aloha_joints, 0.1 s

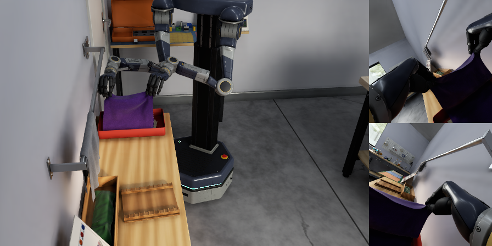R joints -26 38 54 82 43 -61 -64, 670 -151 202, 61 39 -69, 65 25 72, 0, tips 13 41 125, 21 49 125, 3 50 126, -13 47 122, -28 49 109. L joints 11 33 -72 99 -47 -78 77, 556 2 202, 73 3 -68, -67 -16 -72, 0, tips 16 -42 125, 23 -52 126, 4 -50 125, -13 -47 122, -28 -49 110. Torso joints 593. Base. Camera 1876 910 1057, -74 -40 -54, -48 88 1
[0.195, 0.576, -1.262, 1.721, -0.816, -1.362, 1.343, 0.00, 0.016, -0.042, 0.125, 0.023, -0.052, 0.126, 0.004, -0.050, 0.125, -0.013, -0.047, 0.122, -0.028, -0.049, 0.110, -0.448, 0.668, 0.947, 1.435, 0.747, -1.073, -1.121, 0.00, 0.013, 0.041, 0.125, 0.021, 0.049, 0.125, 0.003, 0.050, 0.126, -0.013, 0.047, 0.122, -0.028, 0.049, 0.109, 0.593, 0.000, 0.000, 0.000]

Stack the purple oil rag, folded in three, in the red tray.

[0.167, 0.552, -1.262, 1.716, -0.813, -1.388, 1.352, 0.00, 0.017, -0.057, 0.119, 0.021, -0.041, 0.122, 0.005, -0.045, 0.123, -0.013, -0.047, 0.122, -0.028, -0.049, 0.110, -0.443, 0.630, 0.954, 1.463, 0.743, -1.102, -1.101, 0.00, 0.016, 0.058, 0.119, 0.021, 0.039, 0.122, 0.004, 0.045, 0.124, -0.013, 0.047, 0.122, -0.028, 0.050, 0.109, 0.593, 0.000, 0.000, 0.000]
